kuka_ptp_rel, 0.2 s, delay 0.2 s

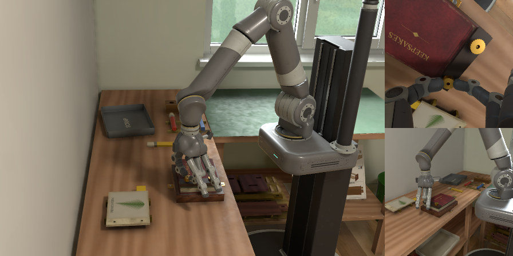R joints -15 17 -2 121 -11 49 -113, 496 98 80, 0 0 -100, -36 93 0, 16, tips 0 -21 158, 30 122 160, 0 18 160, -30 126 155. Torso joints 660. Base. Camera 918 1412 913, -28 -86 -42, -95 30 3

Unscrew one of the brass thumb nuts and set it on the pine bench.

PTP_REL {A1 2.67, A2 -0.30, A3 3.06, A4 0.10, A5 -1.59, A6 0.03, A7 -14.61}
GRIP(1.2)
